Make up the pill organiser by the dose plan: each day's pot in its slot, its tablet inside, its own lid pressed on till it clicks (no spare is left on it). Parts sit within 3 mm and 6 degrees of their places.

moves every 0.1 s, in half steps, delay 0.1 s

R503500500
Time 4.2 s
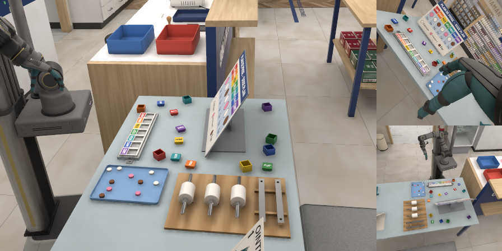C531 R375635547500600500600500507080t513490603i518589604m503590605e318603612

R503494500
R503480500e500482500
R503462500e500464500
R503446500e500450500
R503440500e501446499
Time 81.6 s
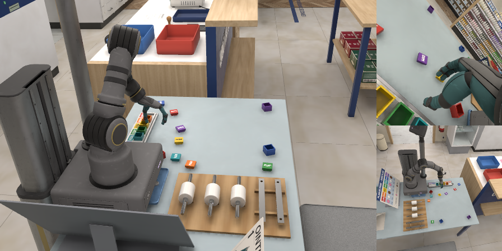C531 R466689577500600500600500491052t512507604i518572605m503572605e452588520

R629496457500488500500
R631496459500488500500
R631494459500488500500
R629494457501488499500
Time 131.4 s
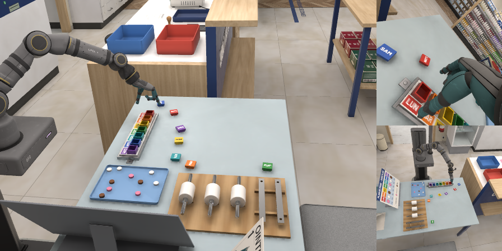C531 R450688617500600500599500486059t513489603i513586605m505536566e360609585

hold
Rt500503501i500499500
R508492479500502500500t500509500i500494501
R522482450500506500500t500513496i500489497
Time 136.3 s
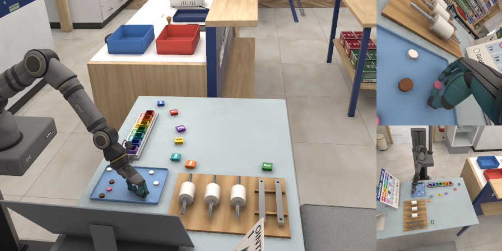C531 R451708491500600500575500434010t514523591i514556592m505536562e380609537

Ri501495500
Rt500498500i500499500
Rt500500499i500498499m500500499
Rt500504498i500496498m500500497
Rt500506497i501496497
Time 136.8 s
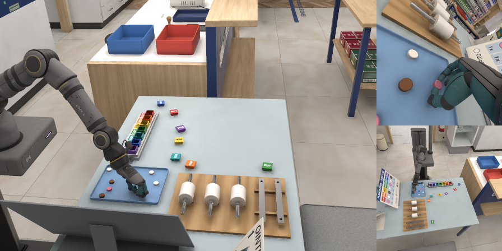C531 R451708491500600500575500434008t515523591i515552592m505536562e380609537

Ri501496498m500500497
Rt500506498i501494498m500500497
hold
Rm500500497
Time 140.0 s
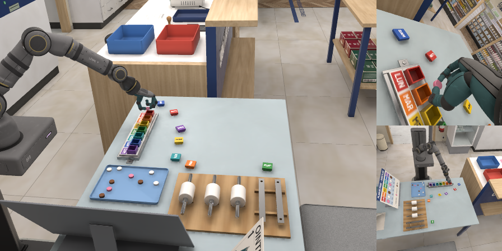C531 R450692609500600499594500533006t514525590i515551592m505538553e367601569

R498530545
hold
hold
hold
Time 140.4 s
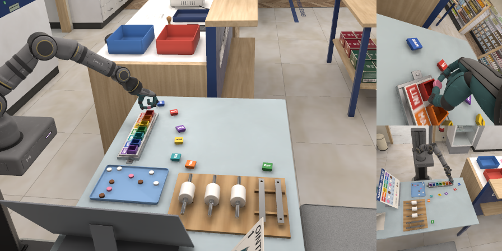C531 R450696617500600500593500537006t514525590i515551592m505538553e369607573

hold
hold
R500510497
R499518496
R499522496
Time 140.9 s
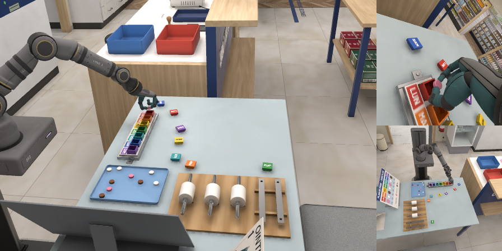C531 R450698617500600500593500537006t514525590i515551592m505538553e370607573

R500516497t501504499i501495497
Rt500501500i500498499
Rt500499500i500501500
R499500499t500499500
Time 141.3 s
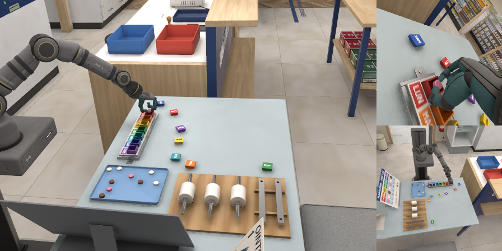C531 R450700616500600500593500537007t515525591i515552592m505538553e370608573

Rt500498500i500502500
Rt500497500i500502500
Rt499496501i499503500
Rt499498500i499504500m500500501
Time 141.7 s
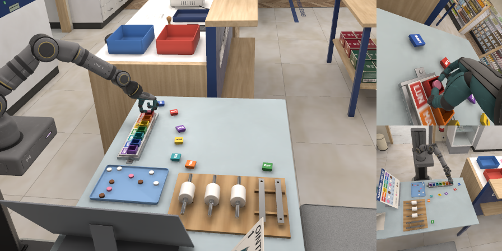C531 R450700617500600500593500537011t514522591i515554592m505538553e370608574

Rt500500499m500499505
Rt500501499m500500505
Rm500500505
Rm500500505
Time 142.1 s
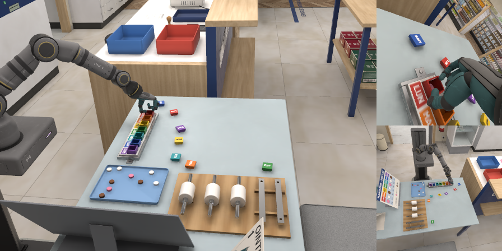C531 R450700617500600500593500537013t514521590i514557592m505537558e370608574

hold
Rm500500503
Rm500500502
hold
R500494497t500497500i500503499
R502466493t500495500i500505499
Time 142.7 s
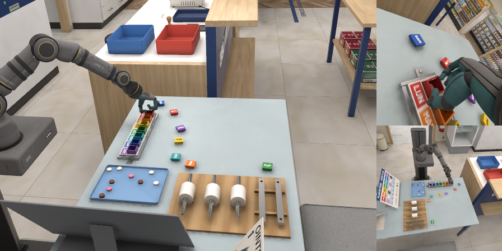C531 R450700617500600500593500537013t514521590i514557592m505537562e370608574

R506436483499502499500
R520432451499512499500
R536450415500522500500
R550474389500530500500
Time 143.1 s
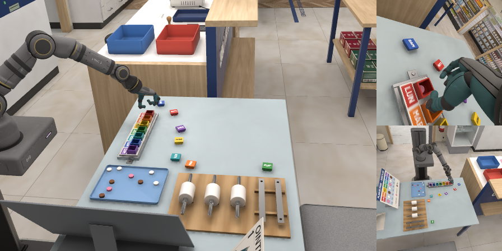C531 R452691612501600500594500533020t514517590i514562591m505537562e368603570

R553488378500532500500
R553496375500532500500
R552498371500534500500
R547500370500534500500
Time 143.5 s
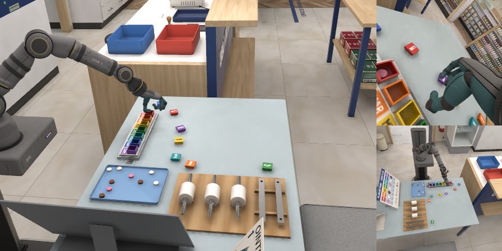C531 R461689591500600500599500514020t514517590i514562591m505537562e371603564

R539498369500534500500
R531498365500534500500
R521498364500534500500
R510500363500532500500
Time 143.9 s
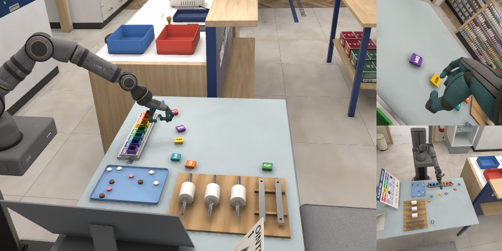C531 R467689570500600500600500496020t514517590i514562591m505537562e373603559

R499500363500530500500
R486500364499528501500
R477498366497528500500
R472500366499532499500
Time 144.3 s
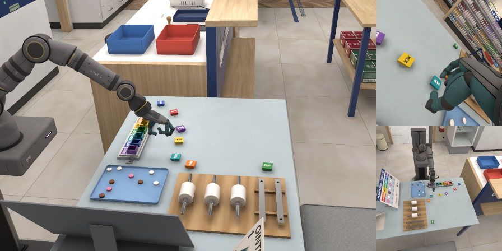C531 R467689543500600500597500475020t514517590i514562591m505537562e374601551

R469504371500532500500
R472520387500526500500
R477534413499516501500
R487530447499508501500
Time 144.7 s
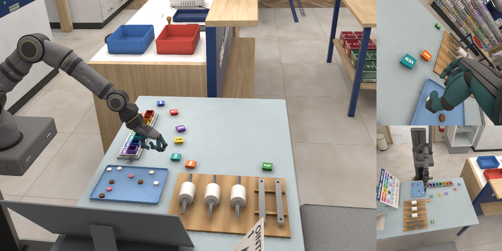C531 R462691522500600500591500459020t514517590i514562591m505537562e374600546

hold
hold
hold
R500522500501500499500
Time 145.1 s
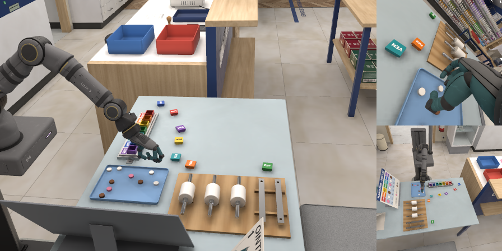C531 R461694517500600499590500456020t514517590i514562591m505537562e375601545

R497544500t500502500i500498500
R497560500
R497560500t500504499i500496499m500500498
R499552499t500500501i500500501m500499500
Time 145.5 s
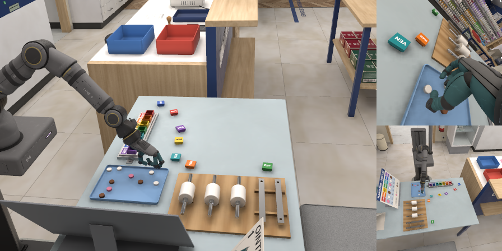C531 R460703517500600500590500456017t514518590i514560591m505537562e378605545

R500540500t500502500i500498500m500500499
R500524500t500500501i500500501m500500501
Rt500501500i500498500
Ri500500501
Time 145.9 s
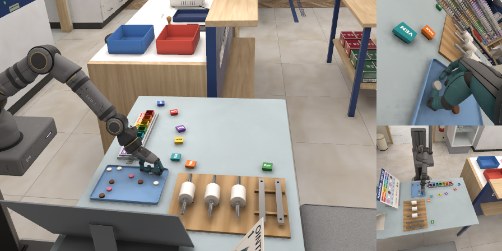C531 R460708517500600500590500456015t514520591i514559591m505537562e380609545

Rt500502500i500498500
Rt501504500i501495500
Rt501504500
Rt501504500i501495500
Ri500496501
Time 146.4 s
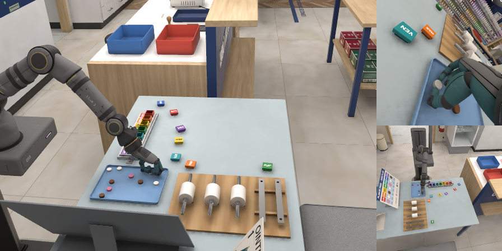C531 R460708517500600500590500456009t515524590i515554591m505537562e380609545

Rt500502500i500496501
Rt500498500i499500500
Rt499500499i500498499m500500499
Rt500503498i501496498m500500497
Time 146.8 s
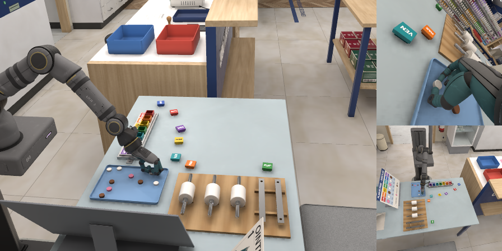C531 R460708517500600500590500456008t515523591i515552592m505537562e380609545

Rt500505498i501495498
Rt501506498i501494498m500500497
Rt501506498m500500497
hold
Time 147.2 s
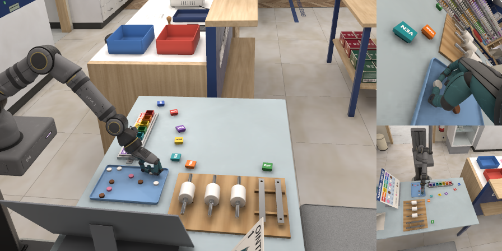C531 R460708517500600500590500456006t515525590i515551591m505537559e380609545

Rm500500497
hold
hold
R500468497m500500498
R500438500
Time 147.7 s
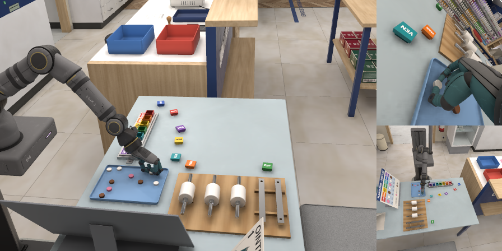C531 R460708517500600500590500456006t515525590i515551591m505537556e380608545

R498410515
R494408538500496500500i501494497m500501498
R490434572500494500500
R486466600501490501500
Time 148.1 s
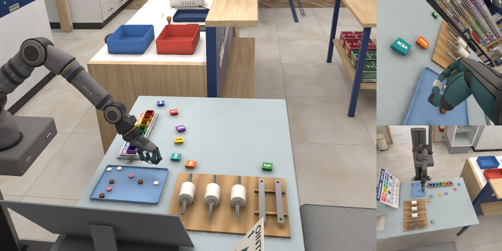C531 R460694521501600500591499458006t515525590i515551591m505537553e373599549

R484490618501488501500
R482496622500488500500
R483500624500488500500
R481500624500488500500
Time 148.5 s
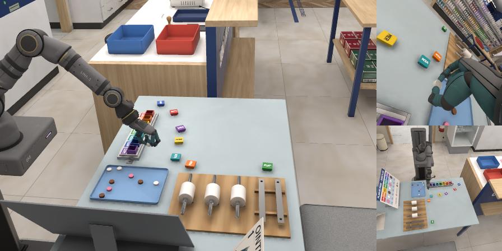C531 R457691542501600500593500464006t515525590i515551591m505538553e368598560

R482500622501486501500
R481500624501486501500
R483500624500488500500
R483498624500488500500
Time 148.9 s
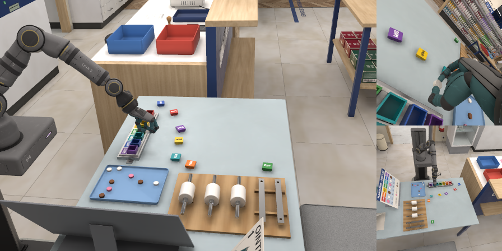C531 R454691564500600501596500471006t515525590i515551591m505538553e364599571

R482498622500488500500
R482498622500488500500
R482502622500486500500
R482506620500484500500
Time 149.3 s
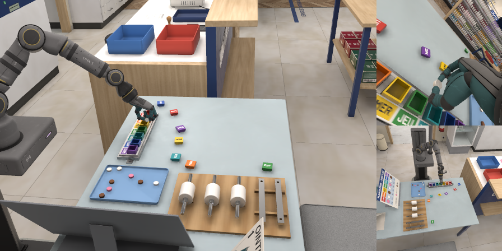C531 R451691586500600500598500478006t515525590i515551591m505538553e359603580

R486522600
R488534576
R494530544
R496516517503498500500
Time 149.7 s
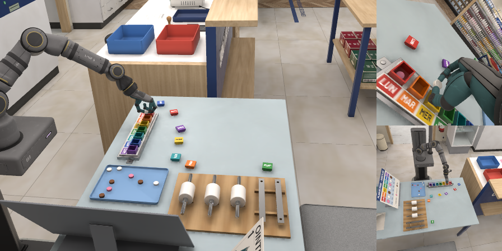C531 R449694602500600500599500484006t515525590i515551591m505538553e358607585

hold
R500500497
R501498499500500500500
hold
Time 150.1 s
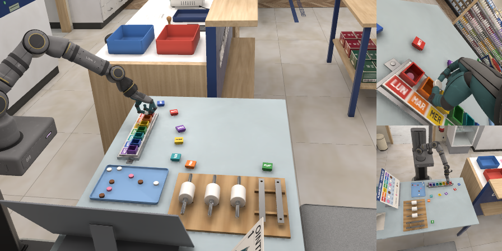C531 R449696605500600501599500485006t515525590i515551591m505538553e358609586

hold
R499500499
hold
R499506499
R497514497
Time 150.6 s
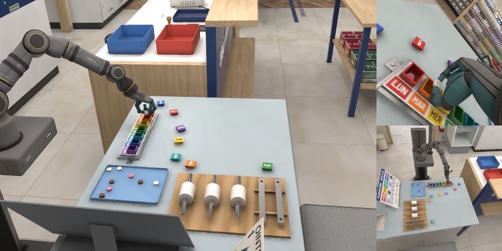C531 R449697605500600500599500485006t515525590i515551591m505538553e358609586

R497520497
R497520497
R499514499t500502499i501497498
Rt500501500i500499500
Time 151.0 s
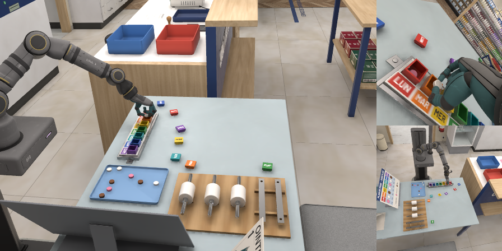C531 R448700605500600500599500485006t515525590i515551591m505538553e359611587

Rt500499500i500501500
Rt500498500i500502500
Rt500497500i500502500
Rt500497500i500503500
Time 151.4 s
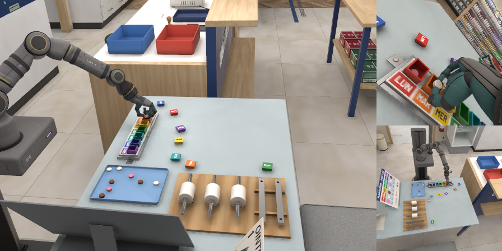C531 R448700605500600500599500485009t515523590i515553592m505538553e359611587

Rt499497500
Rt499499500i499503500m500499504
Rm500500505
Rt500501500m500500505
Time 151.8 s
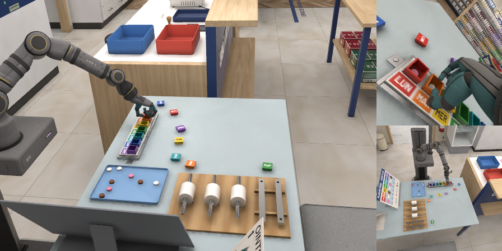C531 R448700605500600500599500485013t514521590i514556592m505537556e359611587

Rm500500505
hold
hold
R503466494t500495500i500505499m500500501
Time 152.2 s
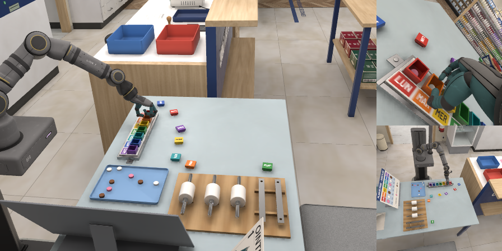C531 R448700605500600500599500485012t514522590i514557592m505537560e359611587

R508436485499502499500m500500501
R522428453499514499500i500504500m500500502
R536448418500528500500
R550474389499536501500
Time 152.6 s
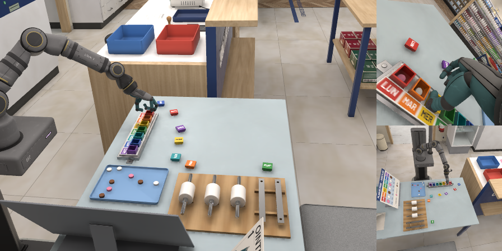C531 R451690598501600500598499478019t514517590i514562591m505537562e358606584

R553488378500540500500
R549496370500540500500
R539498369500540500500
R527500364500538500500
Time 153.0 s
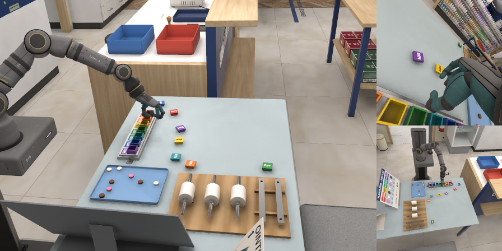C531 R460689576500600500589500455020t514517590i514562592m505537562e365608579

R517500362500540500500
R506500362500542500500
R496498363500544500500
R486498364500544500500
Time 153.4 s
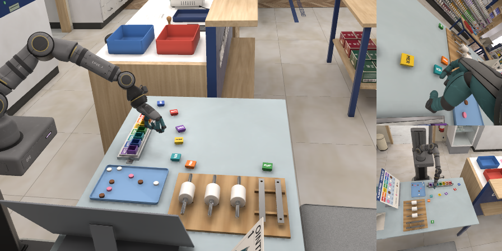C531 R461689552500600500575500434020t514517590i514562592m505537562e369608574

R480498363497544500500
R475500363499544501500
R473500364500544500500
R472500366500546500500
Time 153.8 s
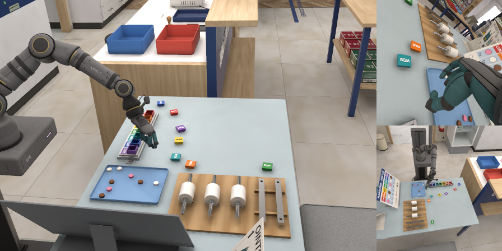C531 R457689528500600500555500416020t514517590i514562592m505537562e373608569

R471504371499546501500
R475520390499536501500
R481534414500522500500
R488530449
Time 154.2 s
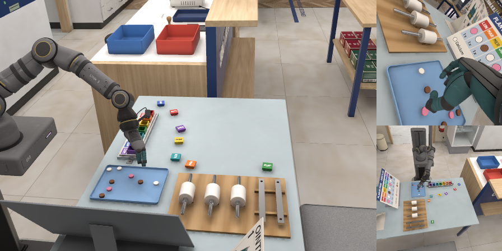C531 R453691510499600500535500406020t514517590i514562592m505537562e377611565

hold
hold
hold
R499520499499500499500
R499542499t500502500i500498500
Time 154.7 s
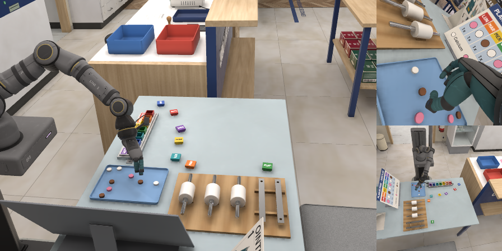C531 R452694505499600500533500406020t514517590i514562592m505537562e379612562

R499558499i500498499
R499560499i500498500
R499552499i500498500
R499540499t500503499i500496499m500500498
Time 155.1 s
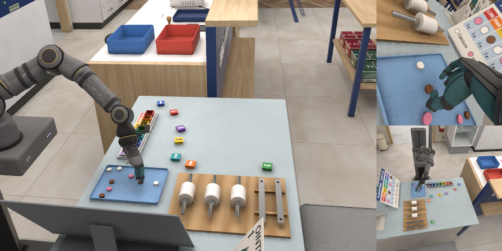C531 R451704505500600499533499406017t514519590i514560591m505537562e381619563

R499524499t499500500i500499500m500499500
R499510499500502500500t500500501i500501500
Rt500499501m500500501
Rt500502500i500498500
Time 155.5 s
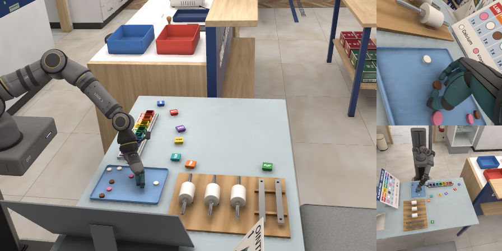C531 R451708505500600499533499405015t514519590i514559591m505536562e382621563

Rt501505500i501496501
hold
Ri501495500
Rt500502500i500495500
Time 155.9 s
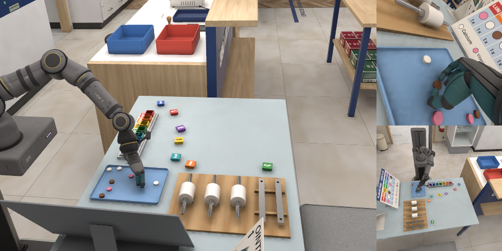C531 R451708505500600499532499405010t515523591i515555592m505537562e382621563

Rt500502500i500495500
Rt500499500i500499500
Rt500500499i500498499
Rt500503498i501496498m500500497
